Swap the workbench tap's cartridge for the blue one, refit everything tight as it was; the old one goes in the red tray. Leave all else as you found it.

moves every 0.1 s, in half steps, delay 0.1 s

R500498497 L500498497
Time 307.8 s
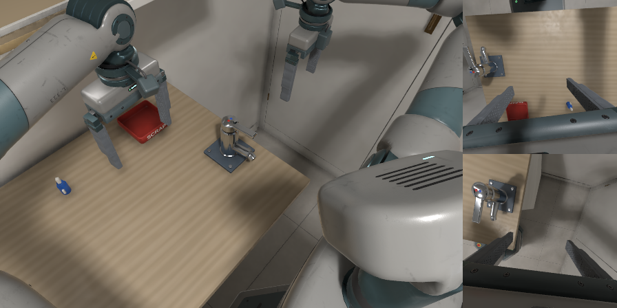C554 R550646413500600500559500581128e634584403 L460631350500600500441500419128e424576274

B498500495
B492500482
B485501465
R509496495 B479501450
B474501440
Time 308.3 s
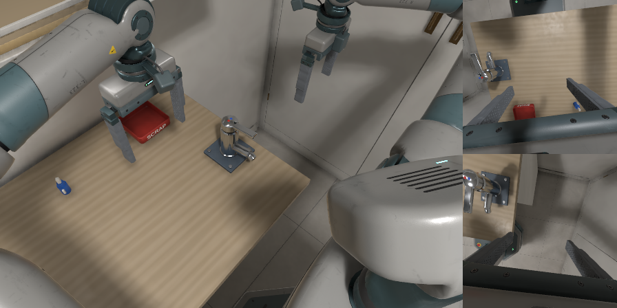C554 R568646409500600499566500575128e652584391 L473631356500600500434500425128e430576283

B472501436
B474502438
L495500496 B477502445
B482501456
R496498499 B489500472
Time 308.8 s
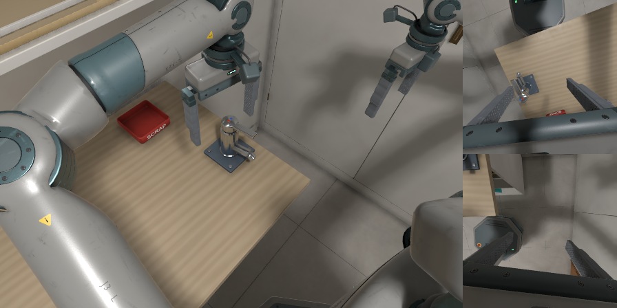C554 R610645394499600500581501559128e687584359 L505631362500600500419500441128e447576301

B496500488
hold
hold
hold
hold
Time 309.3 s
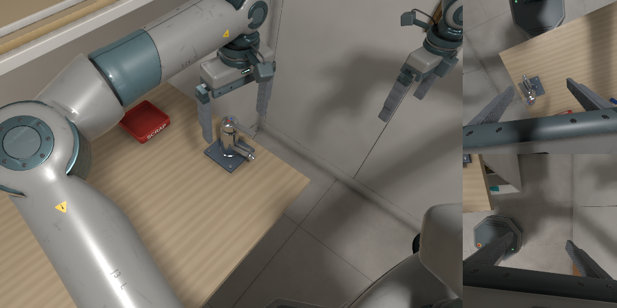C554 R613646393500600500582500557128e690584356 L507631363500600500418500443128e449576303

hold
hold
hold
hold
hold
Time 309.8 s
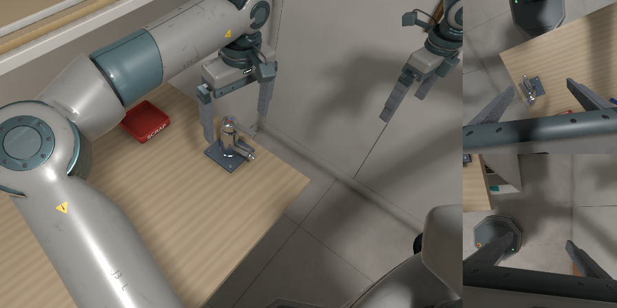C554 R613646392500600500582500557128e690584356 L508631363500600500418500443128e449576303

hold
L498510519500496500460
L496526546500492500460
L495544576500484500460
L492556595502478501480
L490564603503474500500
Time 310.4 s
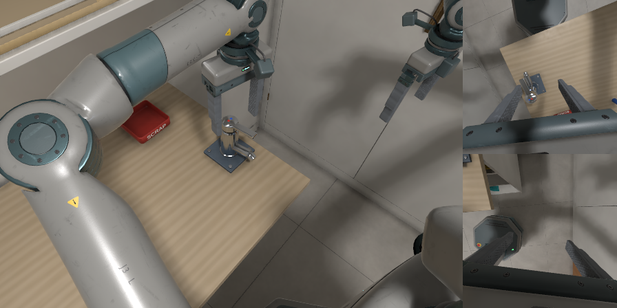C554 R613646392500600500582500557128e690584356 L507636372500600499422500438069e454581309

L490568600503474500500
L489566579503478500500
L491558555502484501500
L491536529
L495516512
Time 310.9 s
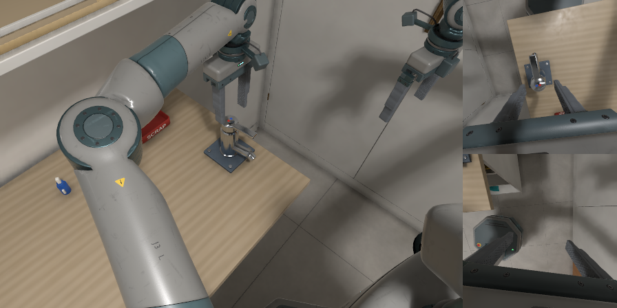C554 R613646393500600500582500557128e690584356 L505650390500600499433499426068e461591318

hold
L500498497
hold
hold
hold
